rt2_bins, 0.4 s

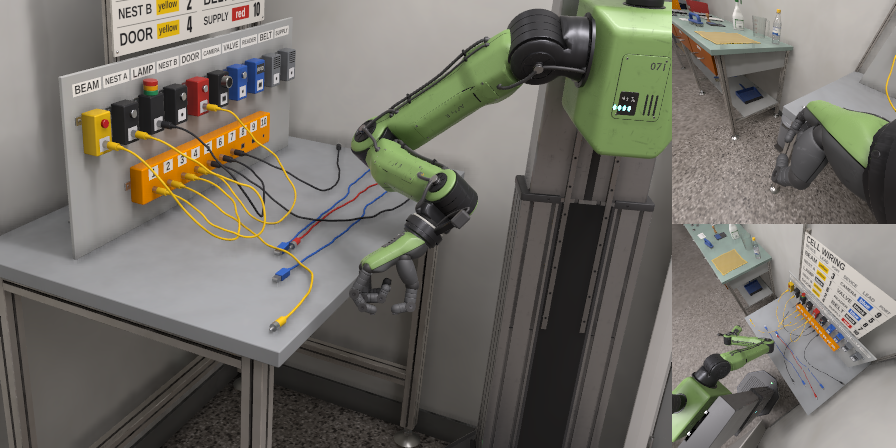R 366 -388 41, 39 5 -92, 16 -99 1, 12, tips 17 28 106, 18 66 108, 6 44 75, -10 40 66. Base. Camera 1474 -398 676, -91 -6 -40, -9 99 6

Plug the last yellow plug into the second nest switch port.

0 117 53 126 111 113 59 225 128 128 128 128 128 128 128 128 128 128 128 128 128 128 128
